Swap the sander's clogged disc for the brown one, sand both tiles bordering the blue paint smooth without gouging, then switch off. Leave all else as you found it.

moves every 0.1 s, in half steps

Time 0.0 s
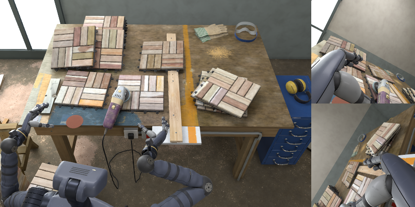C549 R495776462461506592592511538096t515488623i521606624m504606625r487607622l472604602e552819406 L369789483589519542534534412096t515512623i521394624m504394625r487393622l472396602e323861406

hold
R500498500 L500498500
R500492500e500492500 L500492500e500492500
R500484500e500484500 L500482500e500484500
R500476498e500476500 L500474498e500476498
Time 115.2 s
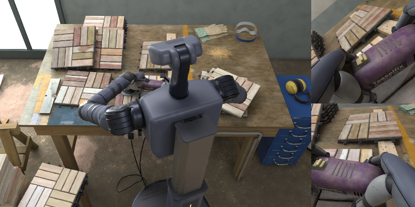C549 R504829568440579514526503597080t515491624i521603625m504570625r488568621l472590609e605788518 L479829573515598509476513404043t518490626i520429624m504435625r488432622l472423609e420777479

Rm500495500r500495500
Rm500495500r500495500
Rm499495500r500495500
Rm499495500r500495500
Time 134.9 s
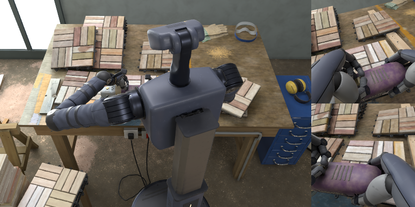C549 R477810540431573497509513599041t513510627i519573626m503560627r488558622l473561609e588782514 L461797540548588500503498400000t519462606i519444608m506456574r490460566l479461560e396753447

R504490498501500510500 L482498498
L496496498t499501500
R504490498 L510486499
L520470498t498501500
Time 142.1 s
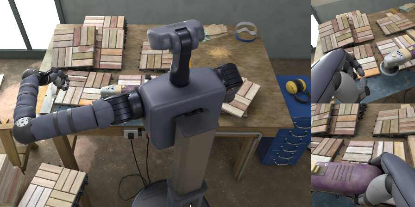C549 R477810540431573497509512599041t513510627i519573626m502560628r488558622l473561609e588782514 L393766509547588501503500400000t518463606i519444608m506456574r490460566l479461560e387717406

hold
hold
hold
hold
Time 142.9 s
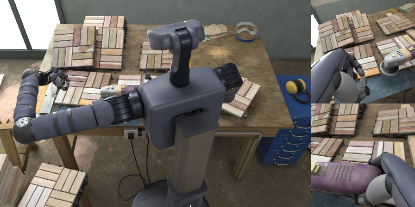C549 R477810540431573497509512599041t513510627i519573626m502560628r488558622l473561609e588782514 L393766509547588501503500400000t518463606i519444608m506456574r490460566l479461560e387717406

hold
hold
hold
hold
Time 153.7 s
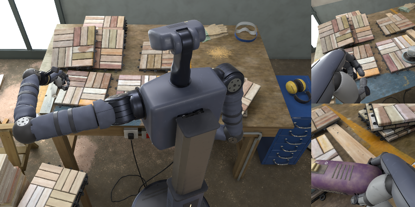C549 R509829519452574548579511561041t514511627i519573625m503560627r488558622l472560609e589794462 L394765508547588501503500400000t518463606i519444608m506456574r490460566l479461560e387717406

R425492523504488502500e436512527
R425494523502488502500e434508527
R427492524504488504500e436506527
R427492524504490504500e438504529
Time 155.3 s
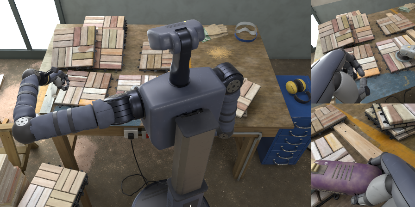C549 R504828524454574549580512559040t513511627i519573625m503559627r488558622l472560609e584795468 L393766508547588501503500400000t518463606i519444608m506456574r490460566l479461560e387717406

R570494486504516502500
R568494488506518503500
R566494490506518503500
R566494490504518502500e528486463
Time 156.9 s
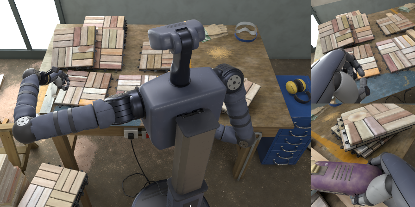C549 R535823520465571561592513538041t512511627i519573625m503560627r488558622l472560609e602788451 L393766509547588501503500400000t518463606i519444608m506456574r490460566l479461560e387717406

hold
hold
R502492498
hold
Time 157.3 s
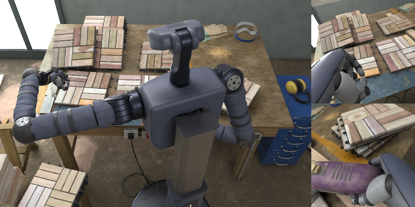C549 R535823520465571561592512538041t512511627i519573625m503560627r488558622l472560609e602788451 L393766509547588501503500400000t518463606i519444608m506456574r490460566l479461560e387717406

hold
hold
hold
hold
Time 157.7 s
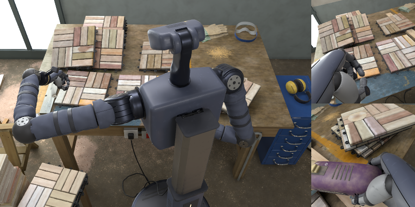C549 R535823520465571561592512538041t512511627i519573625m503560627r488558622l472560609e602788451 L393766509547588501503500400000t518463606i519444608m506456574r490460566l479461560e387717406

hold
hold
hold
hold
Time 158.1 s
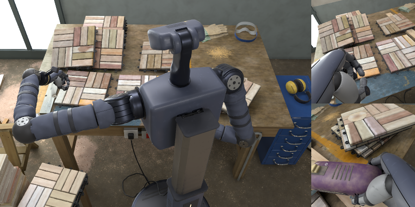C549 R535823520465571561592512538041t512511627i519573625m503560627r488558622l472560609e602788451 L393766509547588501503500400000t518463606i519444608m506456574r490460566l479461560e387717406

hold
Rt509524499m502488495
hold
hold
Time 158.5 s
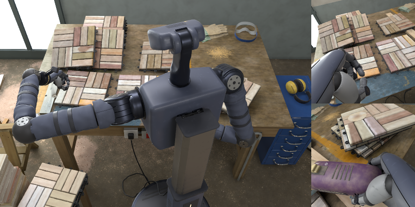C549 R535823520465571561592512538041t513511627i519573625m503560627r488558622l473560609e602788451 L393766509547588501503500400000t518463606i519444608m506456574r490460566l479461560e387717406

hold
hold
hold
hold
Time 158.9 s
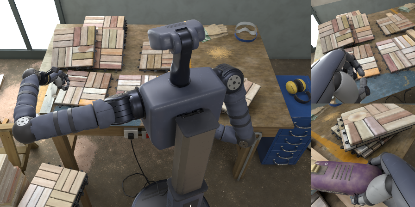C549 R535823520465571561592512538041t513511627i519573625m503560627r488558622l473561609e602788451 L393766509547588501503500400000t518463606i519444608m506456574r490460566l479461560e387717406

hold
hold
hold
hold
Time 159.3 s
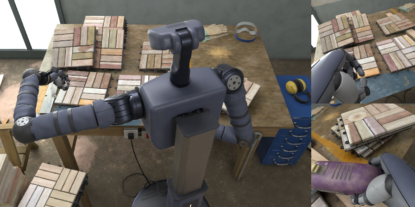C549 R535823520465571561592512538041t513511627i519573625m503560627r488558622l473561609e602788451 L393766509547588501503500400000t518463606i519444608m506456574r490460566l479461560e387717406

hold
hold
hold
hold
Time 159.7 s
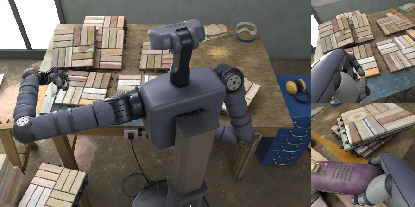C549 R535823520465571561592512538041t513511627i519573625m503560627r488558622l473561609e602788451 L393766509547588501503500400000t518463606i519444608m506456574r490460566l479461560e387717406

hold
hold
hold
hold
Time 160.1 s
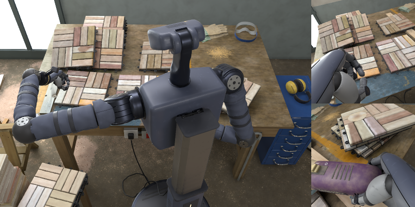C549 R535823520465571561592512538041t513511627i519573625m503560627r488558622l473561609e602788451 L393766509547588501503500400000t518463606i519444608m506456574r490460566l479461560e387717406

hold
hold
hold
hold
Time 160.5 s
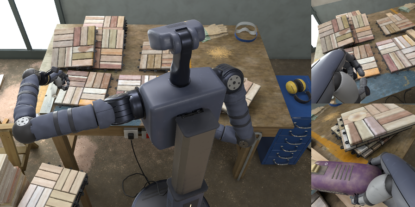C549 R535823520465571561592512538041t513511627i519573625m503560627r488558622l473561609e602788451 L393766509547588501503500400000t518463606i519444608m506456574r490460566l479461560e387717406

hold
hold
R500514496504500500500
R494532497500498498500
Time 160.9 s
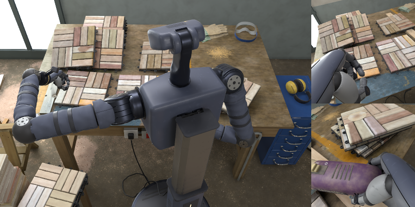C549 R535825520466572560592512538041t514511627i519573625m503560627r488558622l473561609e602788451 L393766509547588501503500400000t518463606i519444608m506456574r490460566l479461560e387717406

R469522504500494498500
R444500514504490498500t502523499m501486494e455520525
R434496514504488500500e448520528
R434496516504488500500e447518524
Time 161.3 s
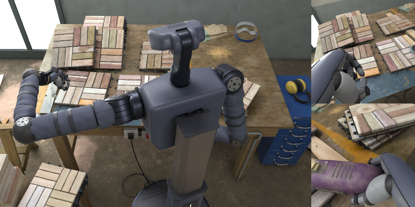C549 R525828522463574556589511544041t513510627i519573625m503559627r488558622l472560609e594792455 L393766508547588501503500400000t518463606i519444608m506456574r490460566l479461560e387717406

R434496516504488500500e443516524
R434494516504490502500e443514526
R434494516502490502500e443512526
R433494518502490502500e443510526
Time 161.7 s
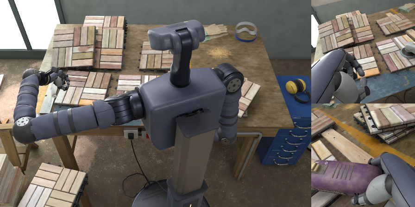C549 R509828526458574553585510552041t513510627i519572625m503559627r488558622l472560609e582795461 L393766508547588501503500400000t518463606i519444608m506456574r490460566l479461560e387717406

R431494518504490502500e443506526
R433494518504490500500
R433494518504490502500
R431494518504490502500e442500531
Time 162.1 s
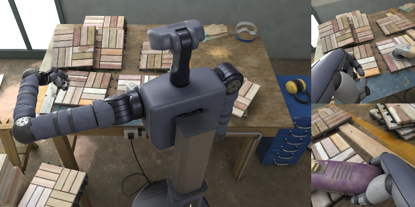C549 R494829531454574549580510560041t513510627i519572625m503559627r488558622l472560609e571796466 L393766508547588501503500400000t518463606i519444608m506456574r490460566l479461560e387717406

R429494520504490502500e446498552
R429494520504490502500e452496569
R431494522504490502500e453490575
R439494519504490502500e458486568
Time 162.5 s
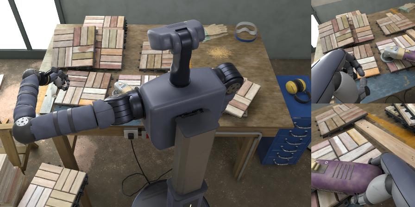C549 R478829535451574546575510566041t513511627i519573625m503559627r488558622l472560609e560795480 L393766508547588501503500400000t518463606i519444608m506456574r490460566l479461560e387717406

R489494505502498502500e490494535
R543494491502510502500e526506499
R570496484504514504500
R573496482504514504500e542508469
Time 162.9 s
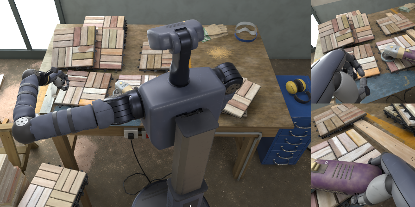C549 R482829535452574547577510563041t513510627i519573625m503559627r488558622l472560609e564795482 L393766508547588501503500400000t518463606i519444608m506456574r490460566l479461560e387717406

R572494486504516502500e538506466
R570494488504516502500
R568494488504516502500
R568494488504518502500
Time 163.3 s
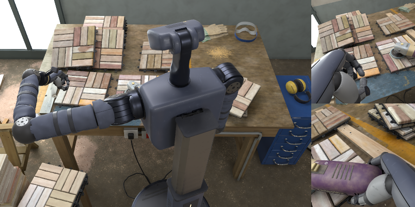C549 R497828532457574551583511555041t513510627i519572625m503559627r488558622l472560609e574796476 L393766508547588501503500400000t518463606i519444608m506456574r490460566l479461560e387717406

R570494488504518502500t504524498m502488494
R570496490504518500500e534496486
R566496490504518500500
R563494491504518502500
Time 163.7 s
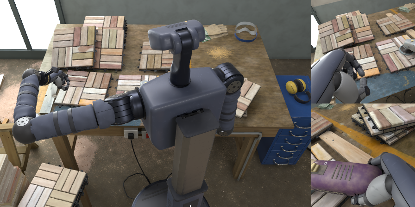C549 R512828530463574556589510545040t513510627i519572625m504559626r488558622l472560609e584796472 L393765508547588501503500400000t518463606i519444608m506456574r490460566l479461560e387717406

R563494491504518502500e527494461
R563496491504516502500e522492452
R563496491506516501500e518490446
R555494492506514501500e513490455
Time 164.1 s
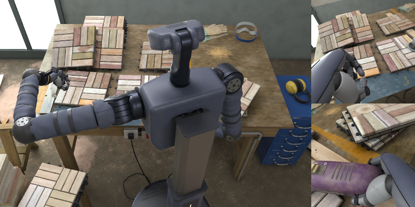C549 R526828529470574559593511534040t513510627i520571625m504558626r488558622l472560609e591794462 L393766508547588501503500400000t518463606i519444608m506456574r490460566l479461560e387717406

R508494501504506500500t505525498i501482495m501489495
R456494513504496500500
R431494520506490501500t502522499m501488495
R427492520506488501500
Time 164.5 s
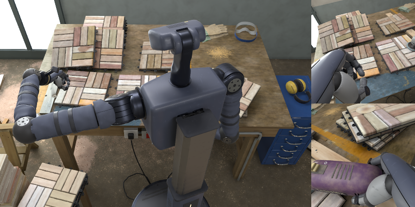C549 R521829531469575559593511535039t512511627i520571625m504558626r488558622l472560609e585795462 L393766509547588501503500400000t518463606i519444608m506456574r490460566l479461560e387717406

R432492516506490503500
R432492516506488503500t505524499e451506543
R433490518506488503500e454504549
R435492523504488502500
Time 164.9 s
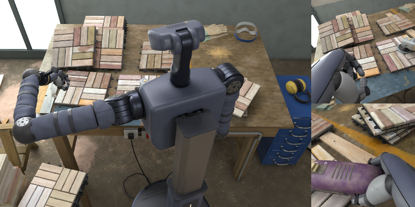C549 R506829535465575557590510543039t512511627i520571625m504558626r488558622l472560609e574796469 L393765508547588502503500400000t518463606i519444608m506456574r490460566l479461560e387717406

R433492522504486504500
R431492522505486505500
R431492520506488503500
R433490520506488503500e450492547
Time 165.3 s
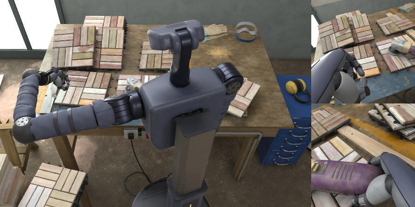C549 R491829540459575553585510552039t513511627i520571625m504558626r488558622l472560609e564796475 L393766508547588501503500400000t518463606i519444608m506456574r490460566l479461560e387717406

R433490522505488505500e458488568
R433492524504488504500t506524499e459484574
R433492524504488504500e455480571
R441492519505488505500e462478566
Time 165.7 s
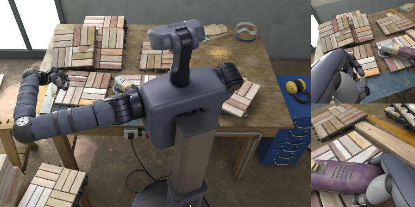C549 R476829545454575548580510560039t513511627i520571625m504558626r488558622l472560609e555793490 L393766509547588501503500400000t518463606i519444608m506456574r490460566l479461560e387717406

R491492507505498505500e496490538
R545492493504508504500e530506502
R576494487504514504500t507524499i500482495e550514484
R578494485505514505500
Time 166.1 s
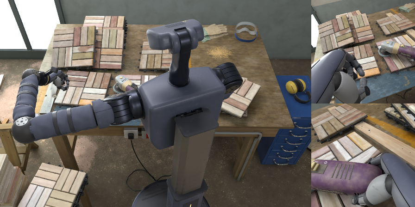C549 R480829545456575550581510558039t513511627i520571625m504558626r488558622l472560609e559792493 L393766509547588501503500400000t518463606i519444608m506456574r490460566l479461560e387717406

R574494489505514505500
R570492490505514505500
R568492490505514505500
R570494488505516505500
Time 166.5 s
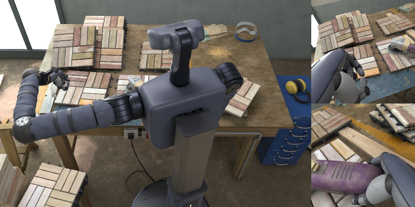C549 R496828543460575553586510550039t513511627i520571625m504558626r488558622l472560609e571794489 L393766509547588501503500400000t518463606i519444608m506456574r490460566l479461560e387717406

R570494488506516503500e543502491
R570492490506514503500e542500489
R567492492505514505500e538502466
R568494490505514505500e533504443
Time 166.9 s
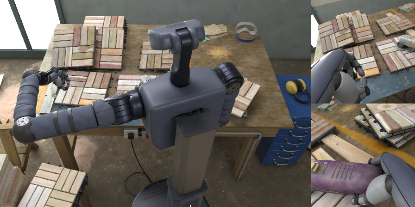C549 R511828542466575557591510541039t513511627i520572625m504558626r488558622l472560609e581795485 L393766509547588501503500400000t518463606i519444608m506456574r490460566l479461560e387717406

R568494490506514503500t508524499e528504433
R568494490506514503500e522500430
R567494492506516503500e518498432
R563490493508514503500e518494448
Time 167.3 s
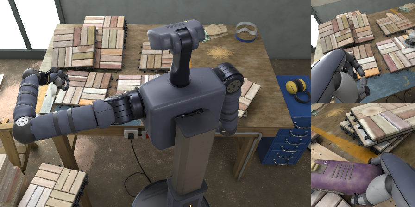C549 R526828540472575560594511532039t513511627i520571625m504558626r488558622l472560609e587795470 L393766508547588501503500400000t518463606i519444608m506456574r490460566l479461560e387717406

R539472493513510506500e518494470
R513456495517504508500e507496477
R500462498517500508500e498496484
hold
